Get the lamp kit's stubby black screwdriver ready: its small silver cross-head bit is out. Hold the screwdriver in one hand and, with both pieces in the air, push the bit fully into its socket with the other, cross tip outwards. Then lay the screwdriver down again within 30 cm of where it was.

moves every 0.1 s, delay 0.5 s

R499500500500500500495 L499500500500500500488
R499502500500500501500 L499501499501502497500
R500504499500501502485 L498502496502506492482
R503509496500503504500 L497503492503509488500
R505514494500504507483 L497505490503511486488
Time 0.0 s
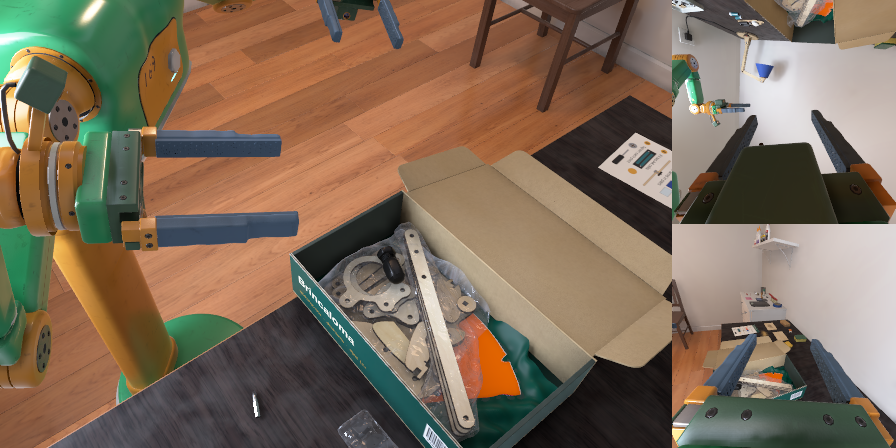C549 R492585334597516520521496402080e424625318 L512615433519507402595524521080e453630497

R506519492500505509500 L497507488504512485500
R507522491500506511483 L497507486504512485494
R507523490499506512500 L497508486504512484500
R507523490499506512491 L498509486504512484500
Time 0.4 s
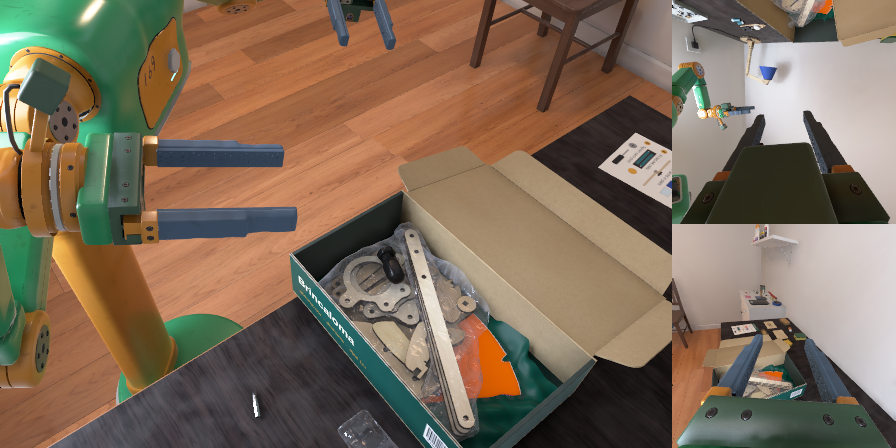C549 R492585333597517520521496402062e424625318 L512616432516508402597519517057e455630496

R507524490500507512500 L498509487504511485500
R507524490500507512500 L498509487504511485500
R505523491500507511500 L498510488504511485500
R503523493501507510500 L498510488504512484500
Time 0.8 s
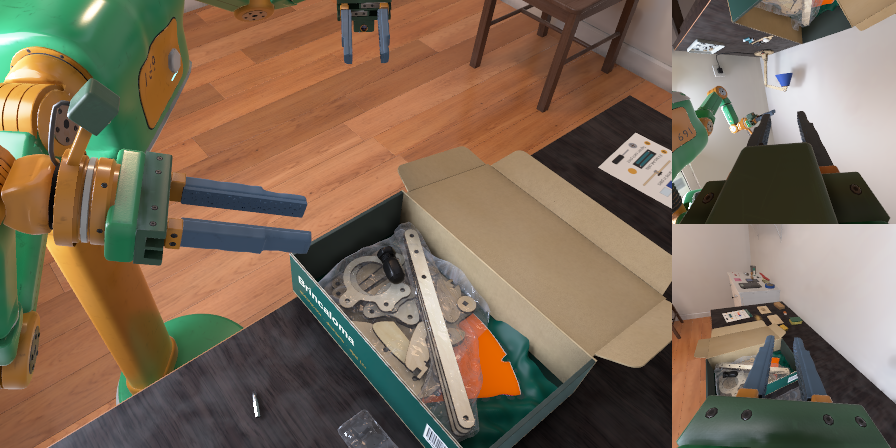C549 R496594330594532511513498401028e422624318 L511619426498512401600494498039e463630491

R501523495502508509500 L498511488504512484500
R498523497504509508500 L499511488504511485500
R495524498505510508500 L499511489504511485500
R494524499505510507500 L499511490504511484500
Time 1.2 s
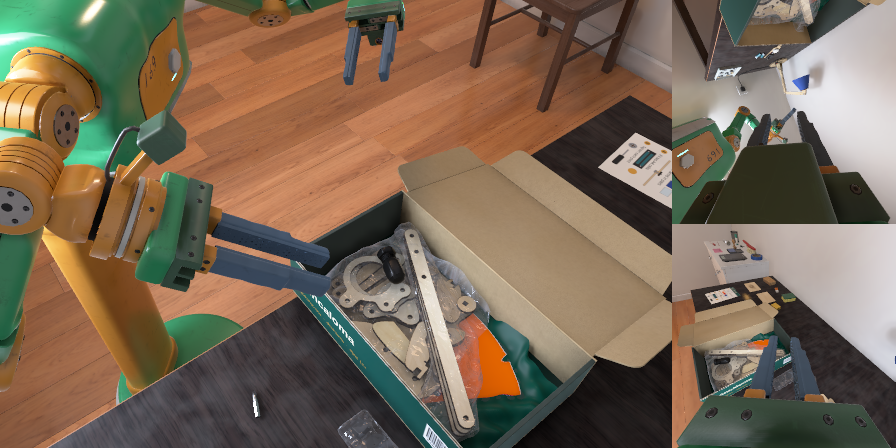C549 R500605325587549502503499400019e421620316 L511623420484520403594472479039e471629485

R494524500506510507500 L499511490504512484500
R494525501506510507500 L499512490504512485500
R494525500506510507500 L500512490504511485500
R493524500506510507500 L500512491504511484500
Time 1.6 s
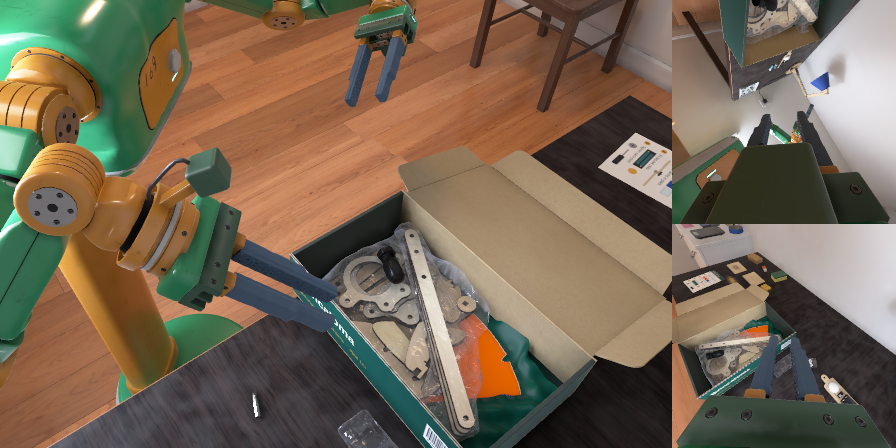C549 R500615323580560494490503401019e420618315 L511628414473530408580454462039e478626478

R493524501506510507500 L500512491504512484500
R494524501506510506500 L500513491504512484500
R494524501506510506500 L501513491504511484500
R493524501506511507500e501496498 L501513492504511484500
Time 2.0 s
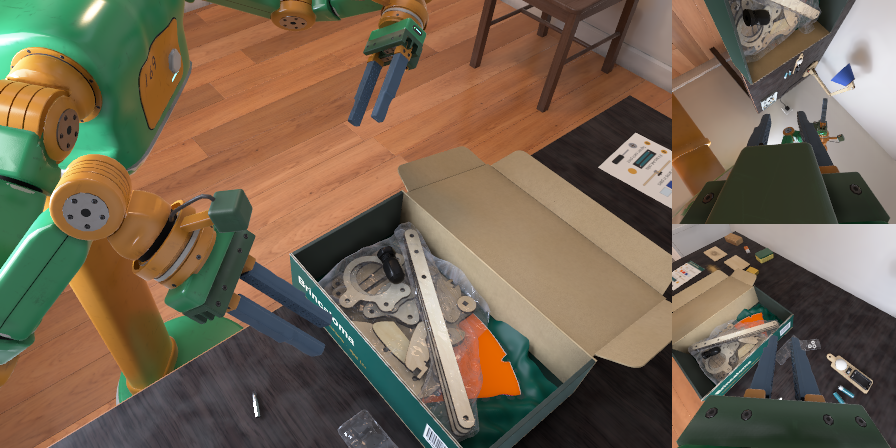C549 R498626322572569488475510404019e419619316 L511633410465542416559441446039e483622472

R493524501505510507500e501493497 L501513492504512484500
R493524501506510507500 L502514493504512485500
R493524502506510507500 L502514493503511485500
R493523502506510506500 L502513492503511484500
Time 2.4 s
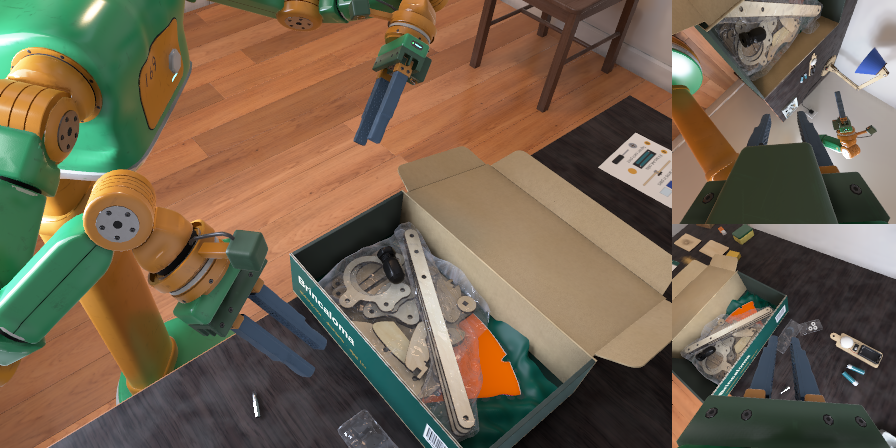C549 R496637322563576484459515410019e419620316 L511639405462556426534434433039e486619466

R492522503506510506500 L502513493504512484500
R491521505505510507500 L502514493504512484500
R489519507505510507500 L502514493503511485500
R487518510505510507500 L502514494503511485500
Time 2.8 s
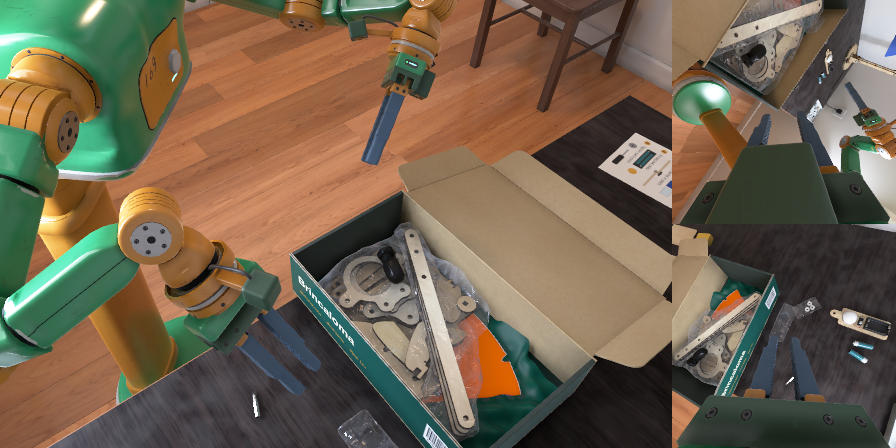C549 R494648322551584482444517419019e419619315 L512645401464568436506433426039e488616460

R486517511505510507500 L503514494503512484500
R486516512505510507500 L503514494504512484500
R485516512505510507500 L503514494504512485500
R485516512505510507500e505502501 L503514493503512485500
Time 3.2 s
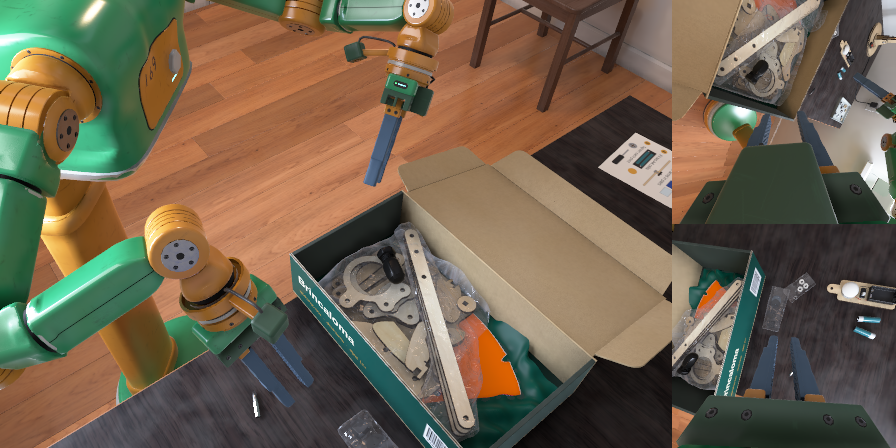C549 R491658323540590482430517430019e421619315 L514651398471579446477440424039e489615456

R485516512505511508500e505501500 L503514494503512484500
R485516512505511508500e505503501 L503515495503511484500
R485515513505510507500e503504502 L504515494503511485500
R485515512505510507500e502504502 L504514494503512485500
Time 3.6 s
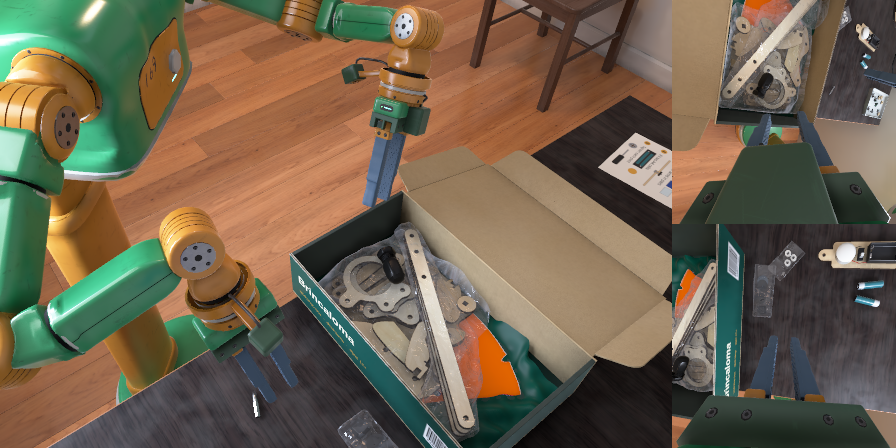C549 R485666327528595483419514443019e423622317 L515657395481588456451453427039e488616453

R486515512505510507500 L503513494503512484500
R488513511504509506500 L503512495503512484500
R490509508503507504500 L503510497503511486500
R493506506502504503500e500500500 L502508498503509488500
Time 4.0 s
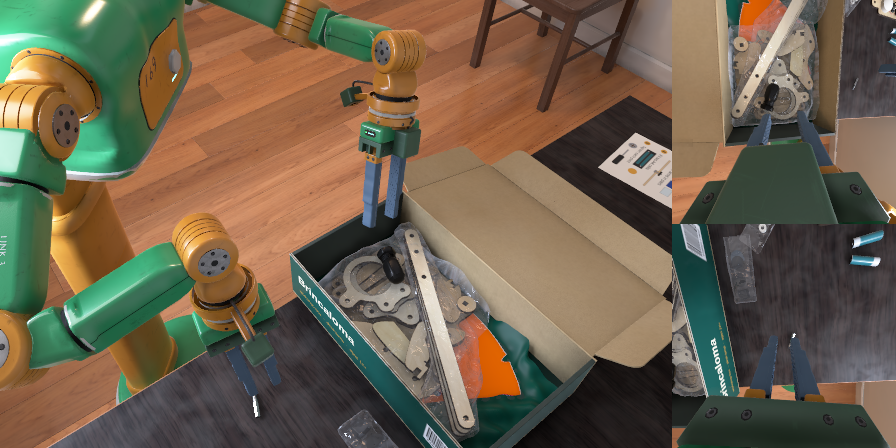C549 R479673331515598487410508458019e425623317 L517664392495593463430470435039e487618452

R496503504501502502500 L501504499502506492500
L500501500
R499500501 L499500501500501499500
hold
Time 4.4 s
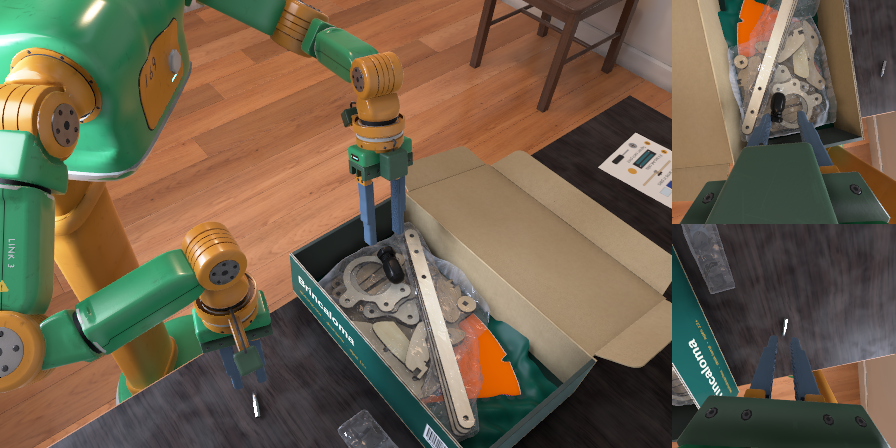C549 R473679336504600492404502471019e425626319 L519670389510594468415492449039e486621451

hold
hold
hold
L499499502
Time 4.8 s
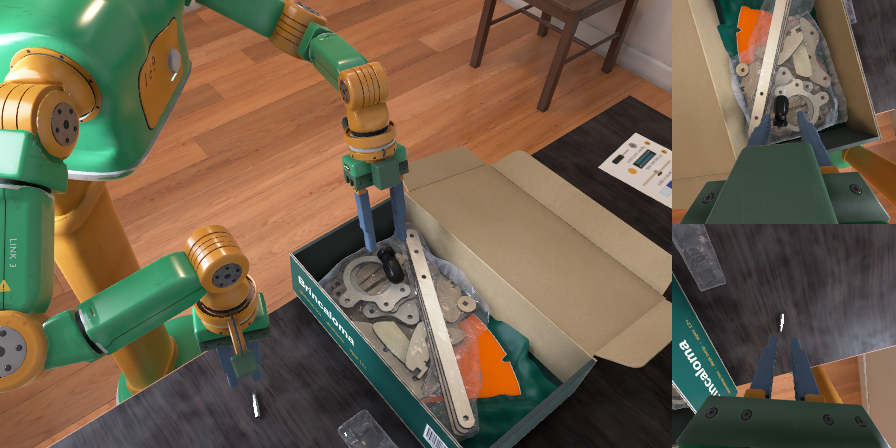C549 R472681337502600493403500474019e425626319 L520671388517594470411501455039e486622451

R498499501
L499500502
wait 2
R500501501 L499500501
R500504501 L500503500500502499500
R501508501500501500500 L501508500501505498500
R502514500 L503515498501507497500
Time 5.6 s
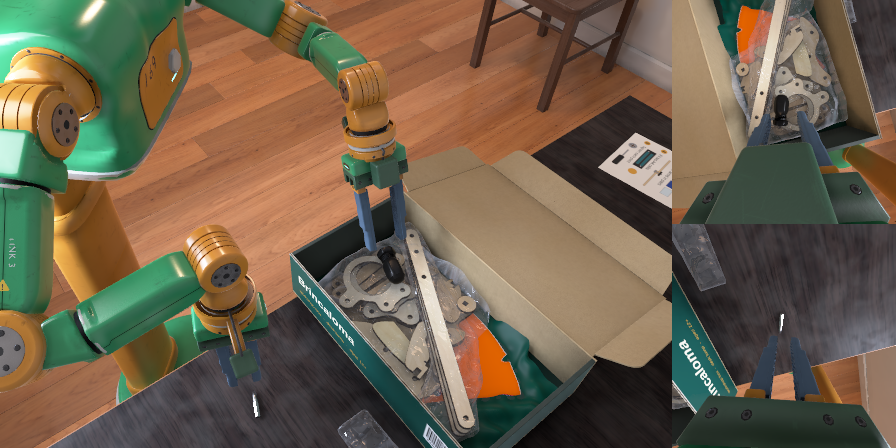C549 R472680337502600493403500474019e425626319 L520671389517594470411502455039e486622451

R503519500500501499500 L505521497501509497500
R502520500 L505522496501507497500
R501517500500501500500 L504519496501504498500
R500513500 L502514496
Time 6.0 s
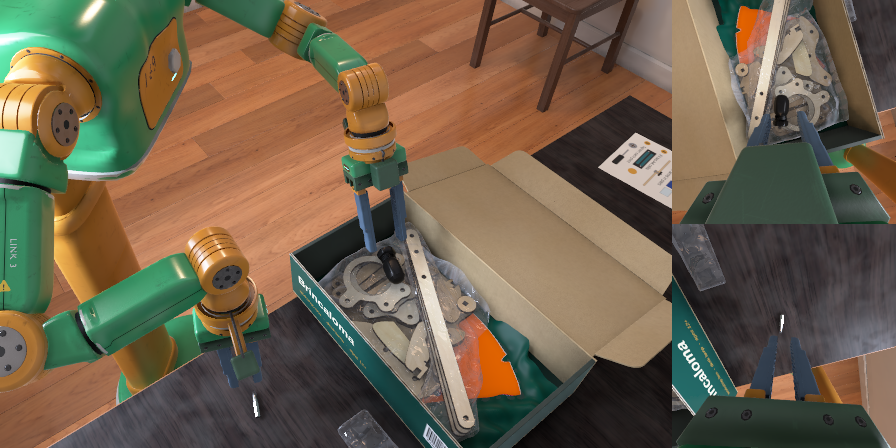C549 R472682337501600493403500474019e425626319 L520672388517594470410502457039e486622451

R500510500 L501511497500501499500
R499506501 L500507499
R499503501 L500504500
hold
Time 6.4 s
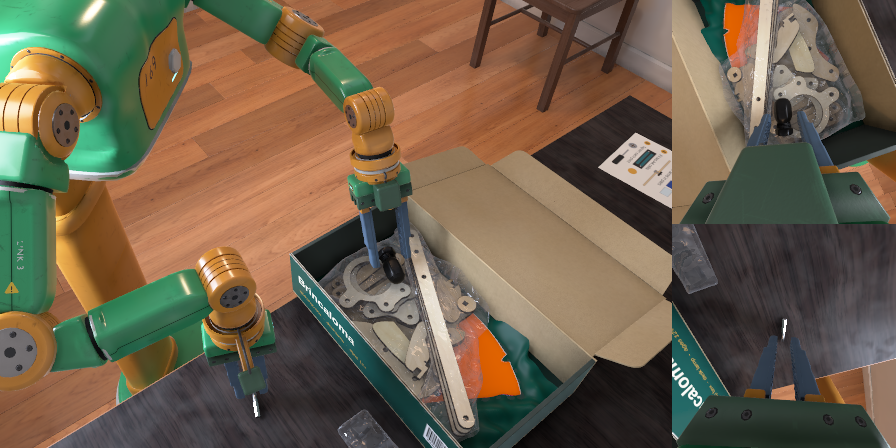C549 R473690336501600493403500476019e425629321 L522681387517594470406506467039e484624448

hold
hold
R499500501500500500481 L499499501500500500462
hold
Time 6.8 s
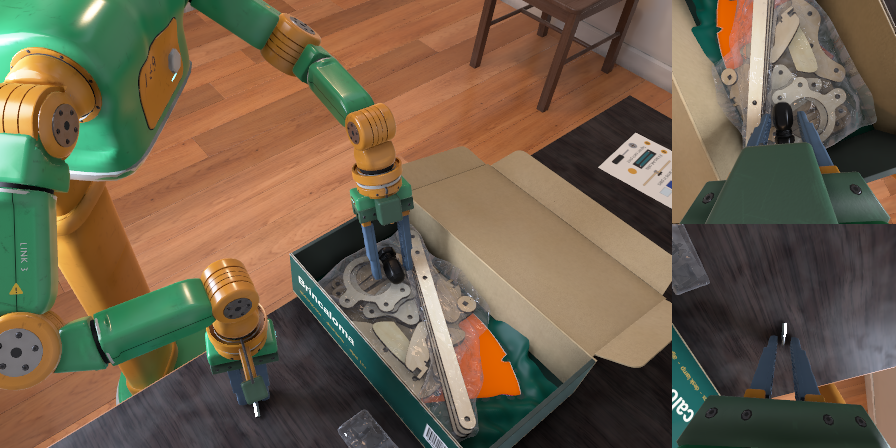C549 R473694336501600493403500476019e425631322 L523686385517594470405507469039e483624445

hold
hold
hold
hold
R501493501500500499500 L499498501
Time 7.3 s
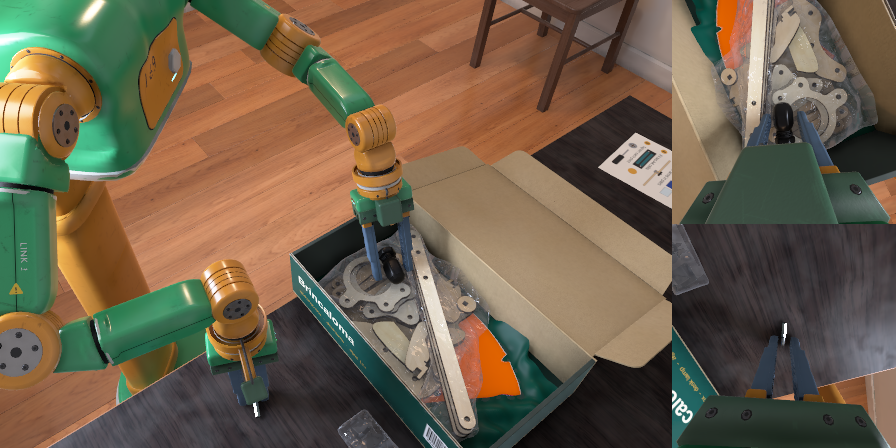C549 R473694336501600493403500476017e425631322 L523686385517594470405507469039e483625444

R503485502500499498500 L499495501
R508475505501497496500 L499490501
R514465508502496493500 L499487501499499501500
R521460511502494491500 L498486499498498502500
R526458514503492489500 L498485496496497504500
R530459518503492488500 L498485494495496505500
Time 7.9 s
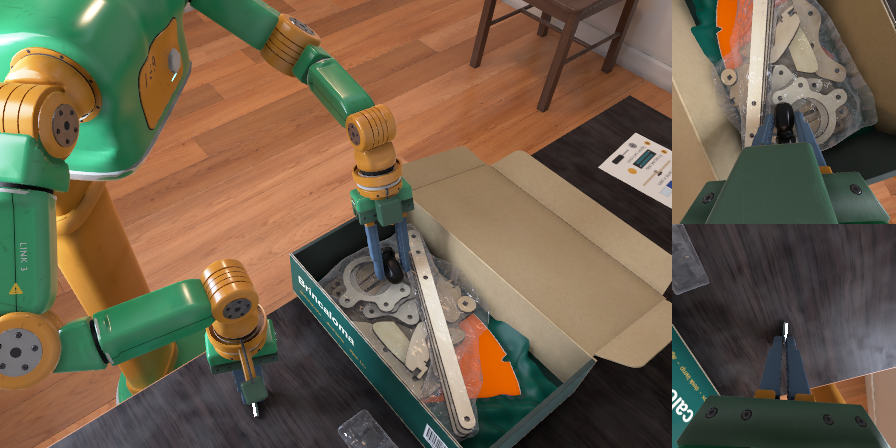C549 R474693336502600493403500476006e425631322 L523686385517594470405507469030e483624444

R531461520503492487500e521494498 L498485493495495506500
R530466525504492487500e522494500 L499485493495495506500
R529471530504492487500e523495503 L498485493494495506500
R526479538504492487500e523501508 L498485494494495506500
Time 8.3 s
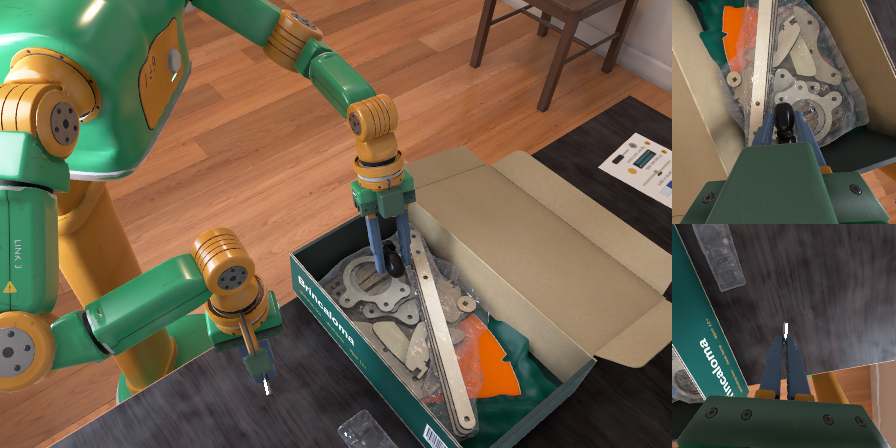C549 R479679339511599496405509471006e427627320 L523681385516594469406505467030e484623445

R522486545504492487500 L499484496494495506500
R517492549504492487500 L499483497494495506500
R514495552504492487500 L499484497494494506500
R513497554504491487500 L499484496494494506500
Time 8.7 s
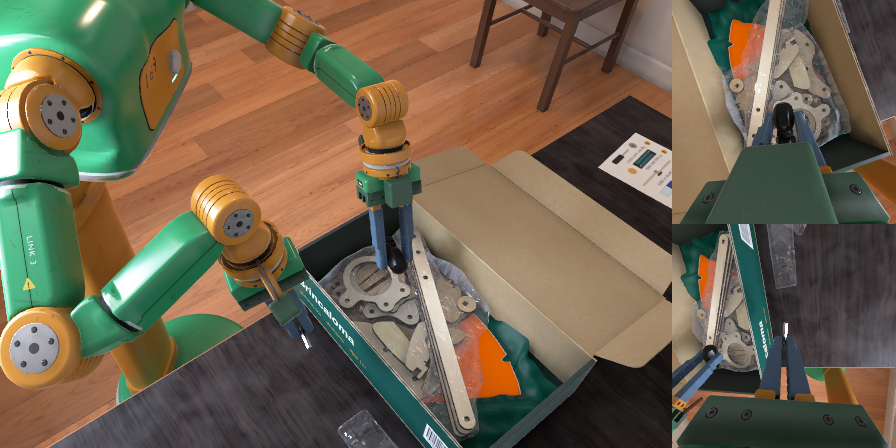C549 R492663347529596502412527461006e436625320 L523674381511592463408495461030e485621444

R512497554504491487500 L499483496494495506500
R511496550504492488500 L499483497494495506500
R510496543504494490500 L498484499494495507500
R507497530503495493500 L497485501494495506500
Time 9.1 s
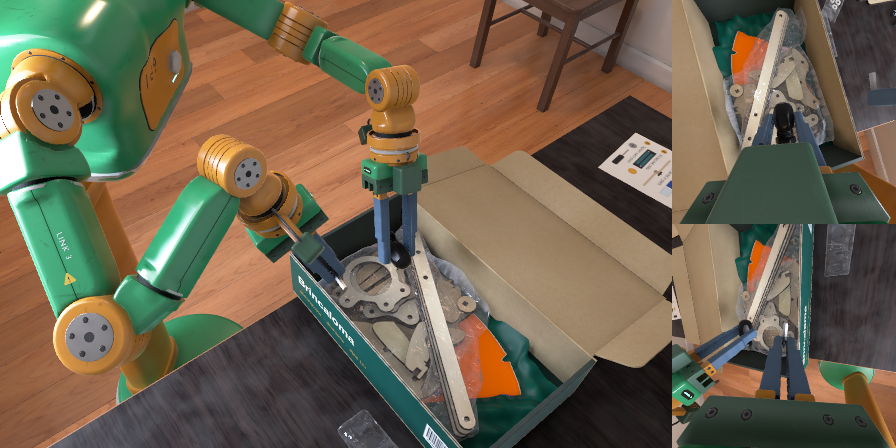C549 R502657364545589511423544453006e446628325 L523668379506589456412483455030e486619444

R504498518501497496500 L496485502495495506500
R501499508501499498500 L496489503496496505500
R500499503 L496492502497498503500
hold
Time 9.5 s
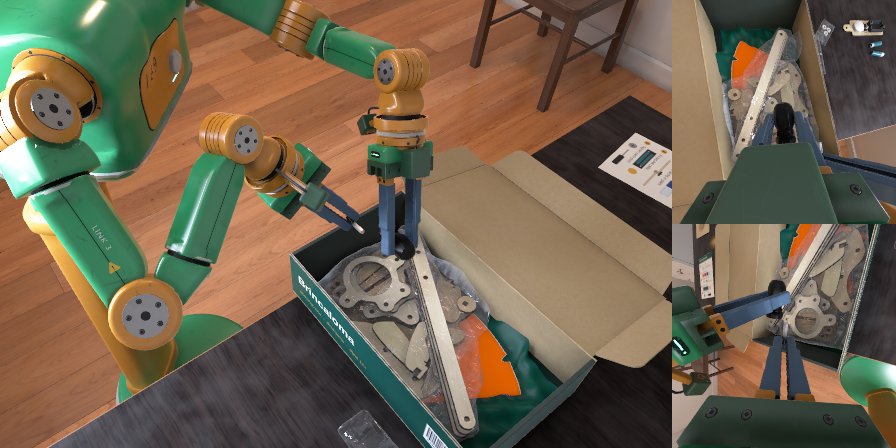C549 R507656386557579521439558447006e452635336 L523661377502586448419471450030e487617444

hold
hold
hold
hold
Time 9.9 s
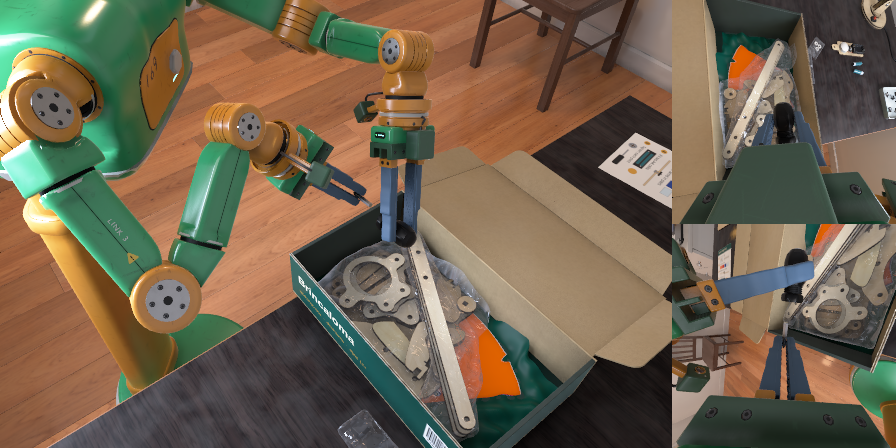C549 R510655395561575525445563446006e454637341 L522655377499582443425461447030e487617447

R500500499
R501500497
R502500493500499500500
R503499491
R504499491
R504499492
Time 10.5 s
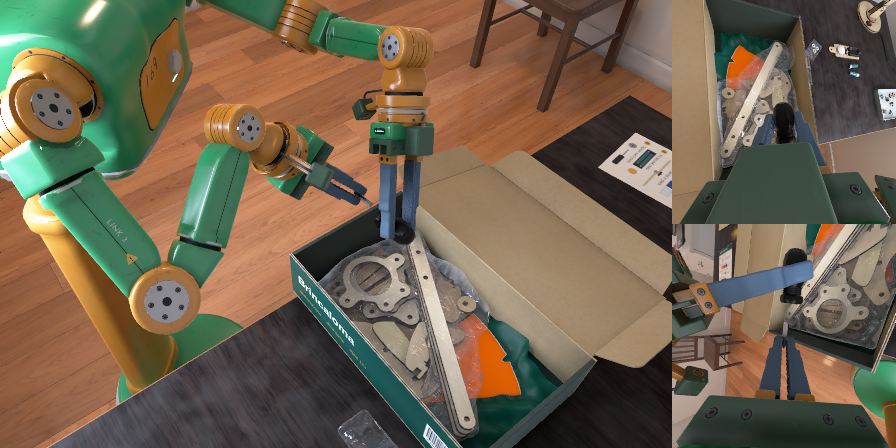C549 R510655395562574526445564446006e453637341 L522654377498581441426459447030e487617447

R502499495
R501500498
hold
hold
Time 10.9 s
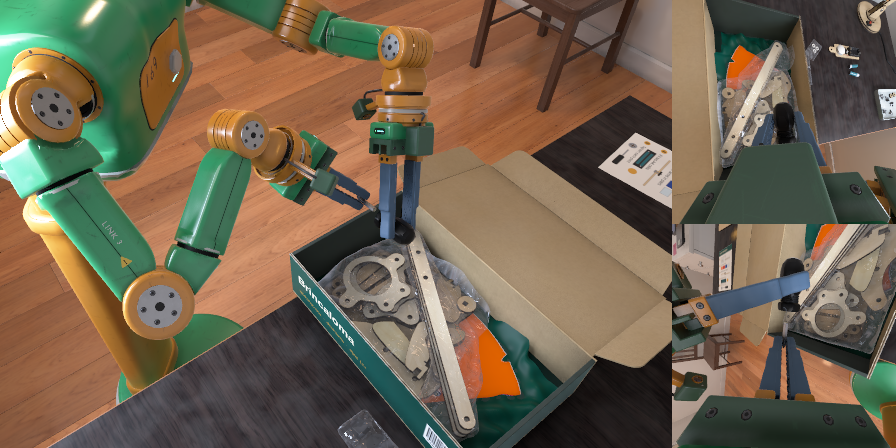C549 R511655392561574526446564446006e452636338 L522654377498581441426459447030e487617447

hold
R499499501500499500500
hold
hold
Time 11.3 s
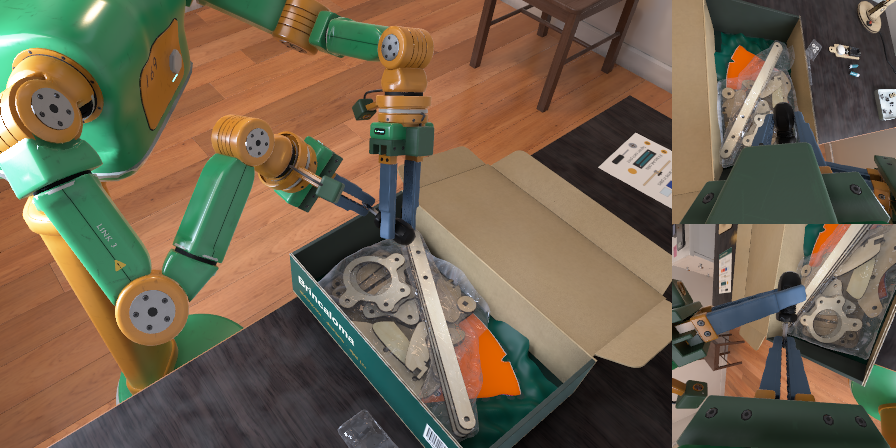C549 R513655389561574526446564446006e452635337 L522654377498581441426459447030e487617447

hold
hold
R499499500501500501500
hold
R499499500
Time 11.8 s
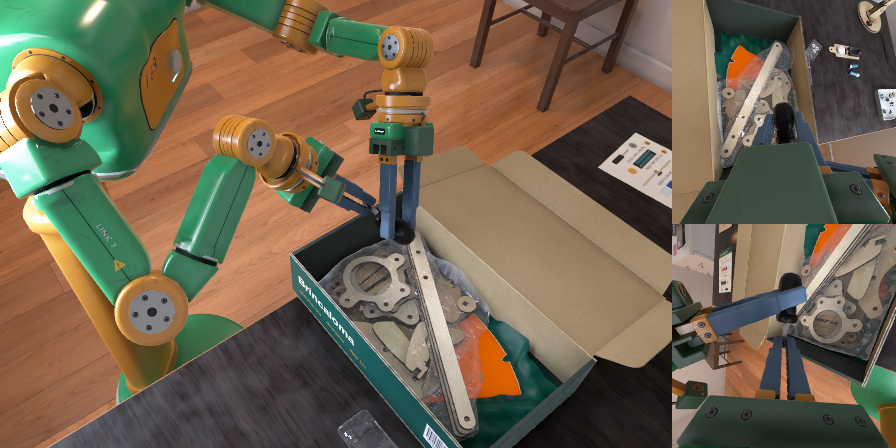C549 R513655389561574527446564446006e452635336 L522654377498581441426459447030e487617447

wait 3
R500499500
R501499499500501500500
R501499498
R501499498
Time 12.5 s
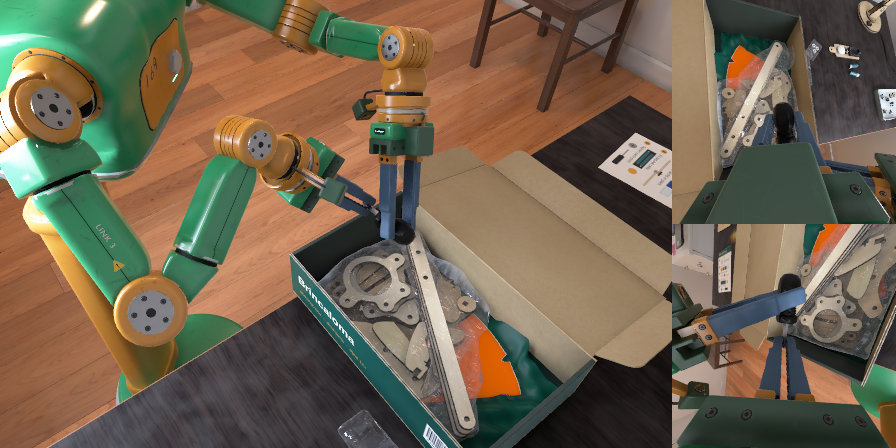C549 R513654389560575528445564446006e452635336 L522654377498581441426459447030e487617447

hold
R499500500
hold
hold
R501499499
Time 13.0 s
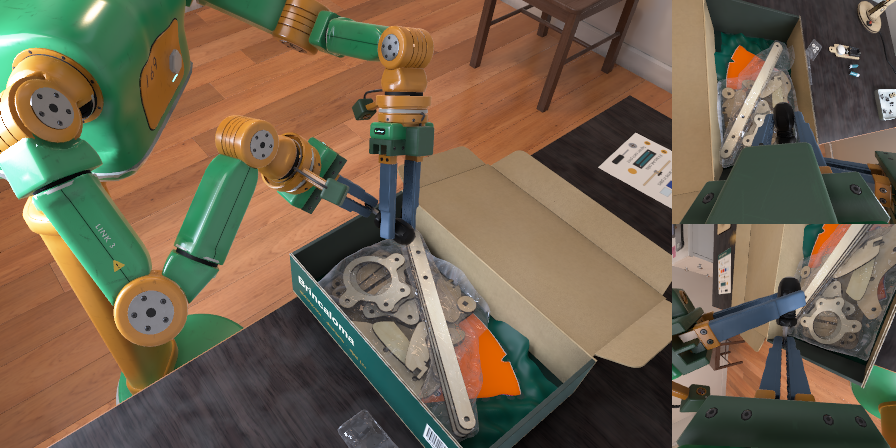C549 R513654388561575527445564447006e452634336 L522654377498581441426459447030e487617447

R502499497
R503499495
R504499494
R503499495
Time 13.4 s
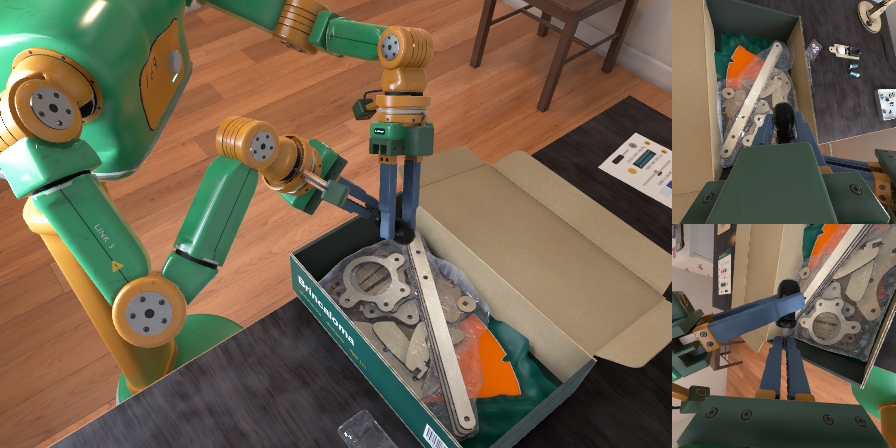C549 R514654388561575527445564447006e452634336 L522654377498581441426459447030e487617447

R502499496499500499500
R503499496499501499500
R503499496
hold
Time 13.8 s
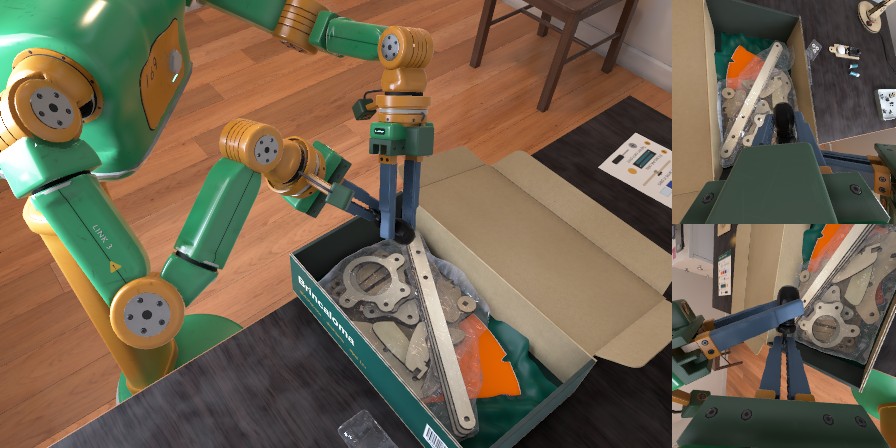C549 R515654386560575527445564447006e452634335 L522654377498581441426459447030e487617447

hold
hold
R501499499
R499499501
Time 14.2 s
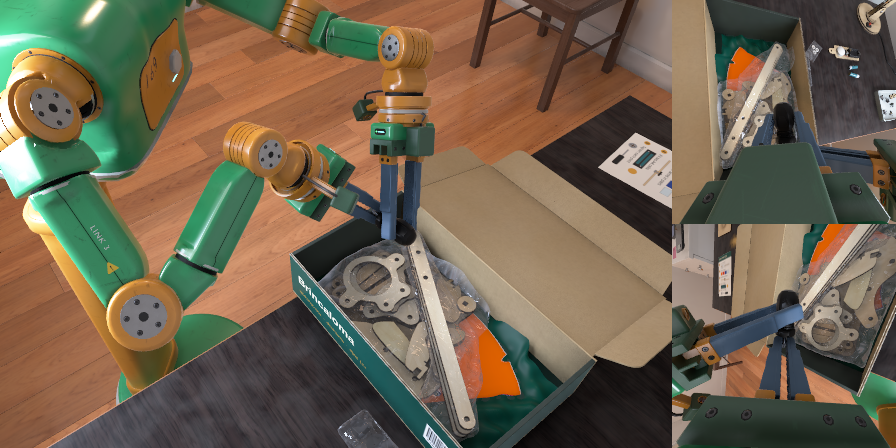C549 R516654385560575528445564446006e452633334 L522654377499581441426459447030e487617447

R498500502
R497500503
hold
hold
hold
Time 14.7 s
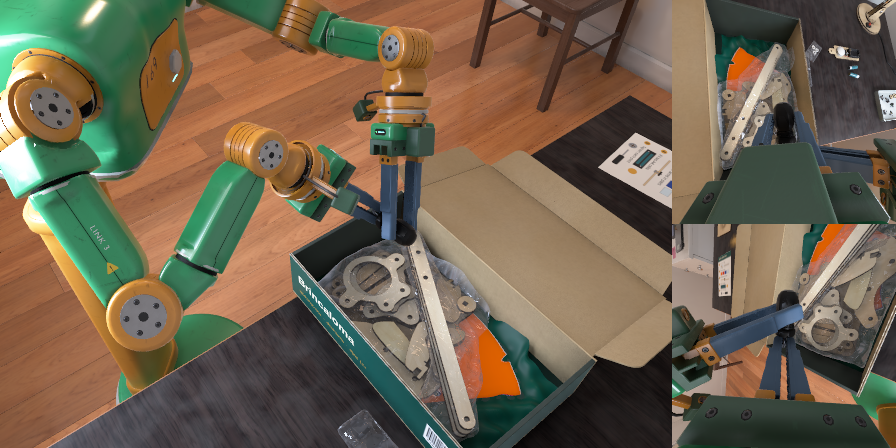C549 R516654385560575528445564446006e452633334 L522654376499580441426459447030e487617447

hold
hold
R497498501500500500512
R494496501
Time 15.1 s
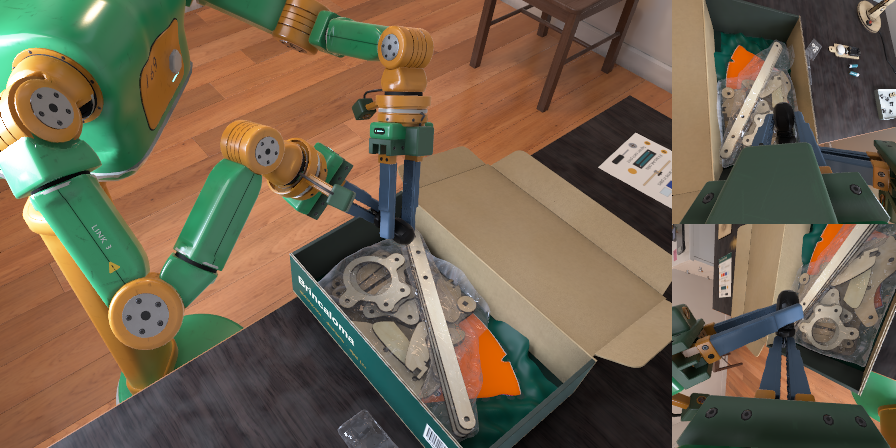C549 R515654386561575527445564447006e452634335 L522654377498581441426459447030e487617447

R490492499500500500510
R486489494 L499500500
R486487486 L500503500501501498500
R488487477 L502509501504503496500
R491488471 L502517503506506493500
R493490469e479482476 L500523507508508490500
R495492473 L499528510510509488500
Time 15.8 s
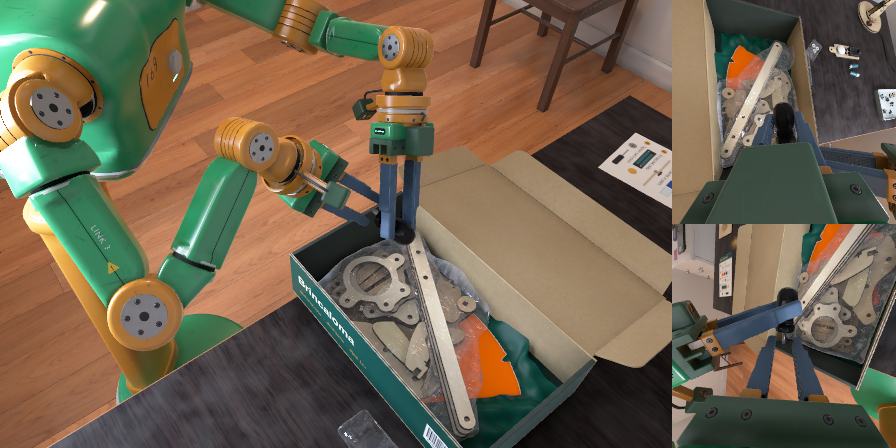C549 R514653386561575527445564447024e451633334 L522654377498581441426459447030e487617447

R497495482 L499529512511510488500e498504501
R498497490499500500500 L499529512511510488500
L500529512511510488500
L500527511510509489500
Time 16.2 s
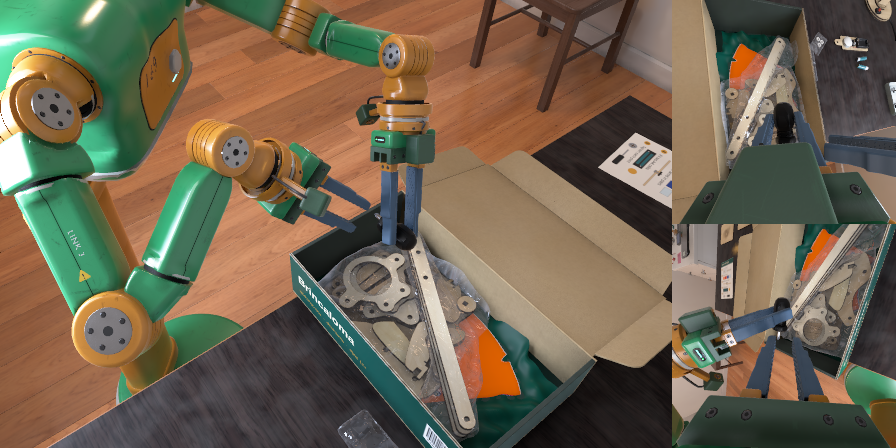C549 R508646376561574527445564447024e446629326 L523658377500584445421466449030e487617445

L500525508508508490500
L499522506506505493500
L499518504503503497500
L499512502501501499500
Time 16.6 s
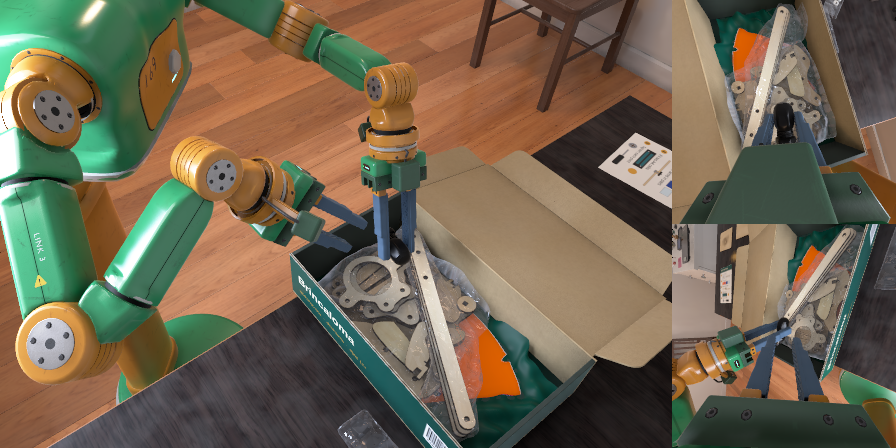C549 R507644367561575527445564447024e439624320 L523671381508591459410488457030e486620446

L499506501
L499502501
hold
L499500501
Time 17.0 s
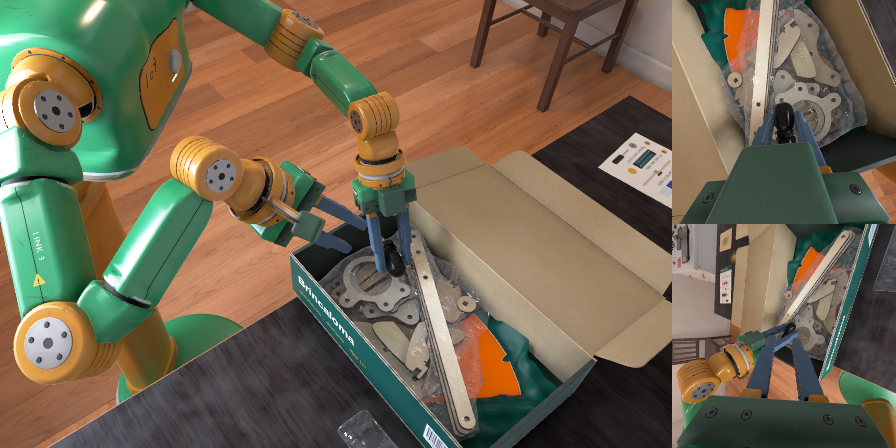C549 R507644367561575527445564447024e439623320 L523682385516594469406506468030e484623445

hold
hold
hold
hold
